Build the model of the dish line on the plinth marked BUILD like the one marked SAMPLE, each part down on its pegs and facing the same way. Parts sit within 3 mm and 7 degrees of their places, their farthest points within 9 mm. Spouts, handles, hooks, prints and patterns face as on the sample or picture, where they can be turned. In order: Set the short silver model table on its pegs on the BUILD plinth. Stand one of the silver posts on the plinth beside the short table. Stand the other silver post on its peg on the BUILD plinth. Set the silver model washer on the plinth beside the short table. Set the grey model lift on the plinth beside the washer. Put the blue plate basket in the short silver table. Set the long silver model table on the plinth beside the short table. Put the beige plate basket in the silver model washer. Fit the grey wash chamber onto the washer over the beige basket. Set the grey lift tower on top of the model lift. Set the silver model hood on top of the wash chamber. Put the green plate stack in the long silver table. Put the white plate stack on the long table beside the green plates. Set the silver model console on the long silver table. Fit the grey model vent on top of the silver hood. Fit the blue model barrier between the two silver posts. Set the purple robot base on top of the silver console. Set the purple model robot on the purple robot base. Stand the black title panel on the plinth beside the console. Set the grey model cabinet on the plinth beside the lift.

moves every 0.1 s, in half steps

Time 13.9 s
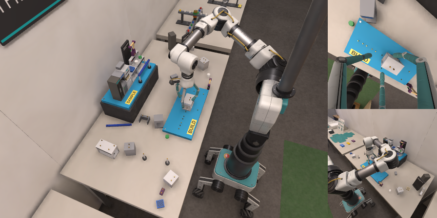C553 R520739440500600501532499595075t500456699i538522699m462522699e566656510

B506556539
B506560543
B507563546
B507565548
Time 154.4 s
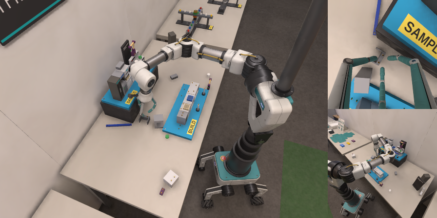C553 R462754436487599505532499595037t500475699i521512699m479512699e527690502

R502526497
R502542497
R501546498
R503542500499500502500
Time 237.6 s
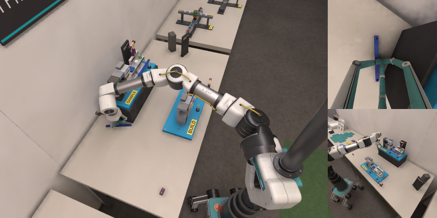C553 R422768428496596529549477584000t500495700i504504700m494503700e510676427

R504498481
R505496472
R507496470m506497497
R507496470
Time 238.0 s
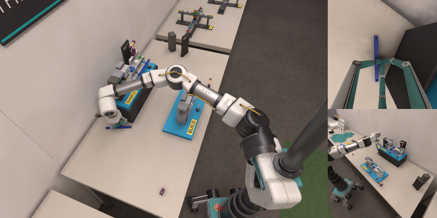C553 R422768424496596529549477584000t500495700i504504700m494503700e510676427

R505496472t500504498i494496497
R507496470m506496498
R507496470
R507498470i494497498
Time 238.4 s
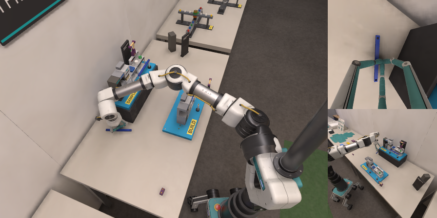C553 R423768419496596529549477584000t500495699i504503700m494503699e509675426

R507498470
R505498472
R504496474
R503496482
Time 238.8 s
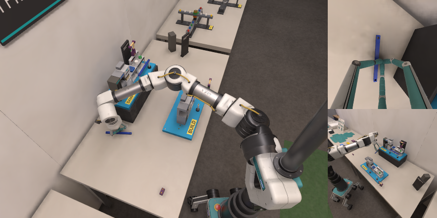C553 R424768415495596529549477584000t500495699i504504700m494503700e508675425

R504496491
hold
hold
hold
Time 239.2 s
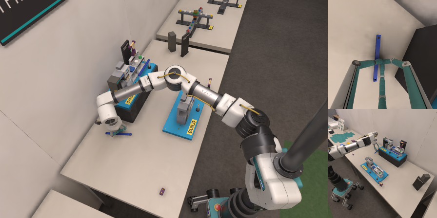C553 R424768414496596529549477584000t500495699i504504700m494503700e508675424

Ri495497498m505497498
Rt500502499i497498498m503498498
Rt500497499i502501499m500500499
R502496497t500494500i505503500m498501500
Ri505503500m498502500
hold
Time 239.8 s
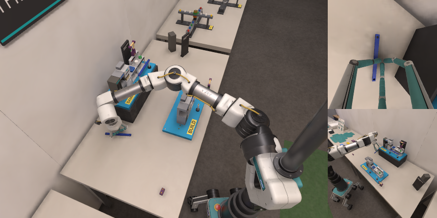C553 R424767413496596529549477584007t500490699i508506699m492504699e508675424

Rt500499501i501500500
Rt500500501
R501496498
R502484497t500501500i500499500
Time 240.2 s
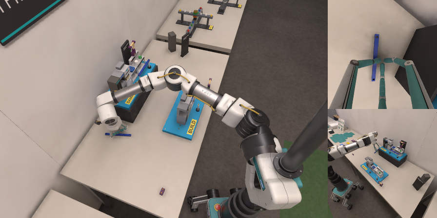C553 R424767413496596529549477584008t500490700i509506699m491505699e508675424

R502474497497504500500
R501470496490520503500i499499500
R501476496484538506500i499499500
R498484496480548508500
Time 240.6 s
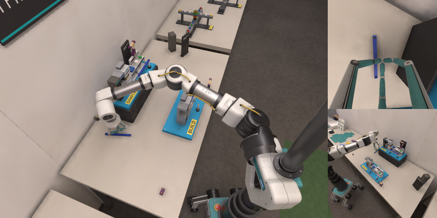C553 R424763413497597523561483578007t500490700i508505699m491505699e509674425

R499488494477552508500
R497492493475552504500
R499496492473552503500t500497500i503501500m498501500e500514503
R497498490474548501500t500491500i508504500m493504500
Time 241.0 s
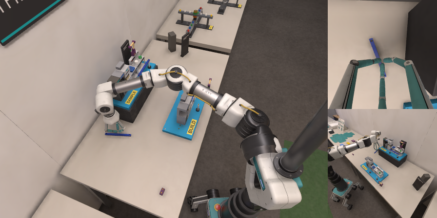C553 R423763411500600508583495556010t500488700i510505699m490506699e509677426

R497498490477542501500t500486500i512507500m488507500
R499498492484528501500t500487500i512507500m488507500
hold
Ri503502500
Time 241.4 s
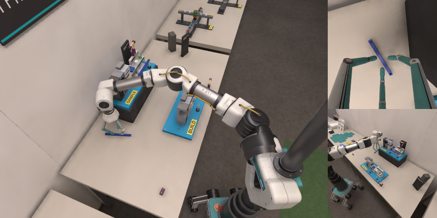C553 R422763409500600499591500542040t500474700i523513699m478513699e510678427

hold
R504496498
R502498497
R500510493
R499524487503500500500
R501532488
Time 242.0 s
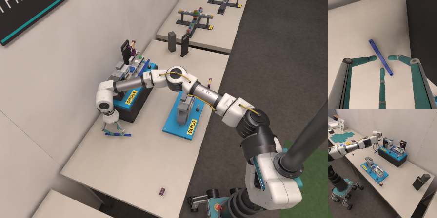C553 R422764408500600499591500542040t500473700i523513699m477513699e509679427

R503530492
R504518498
hold
hold
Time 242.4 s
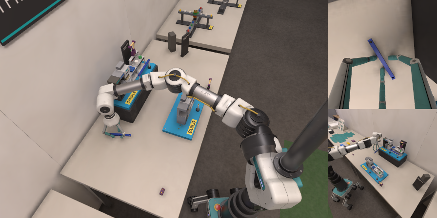C553 R422769408500600500591500542040t500474699i523513699m477513699e509681426

Rt500503500i498499500m502499500
Rt500508500i493496500m507496500
Rt500512500i490494500m510494500
Rt500512500i490494500m510494500
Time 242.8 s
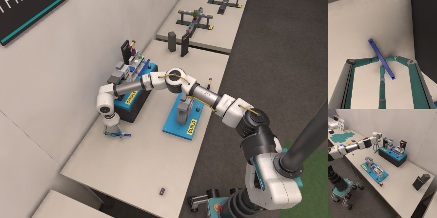C553 R422769408500600500591500542025t500482700i517510699m483510699e509681426

Rt500501500i499499500m501499500
Rt500508497i489494496m510494496
Rt500515494i479488491m519489492
Rt500521491i473484487m526486488
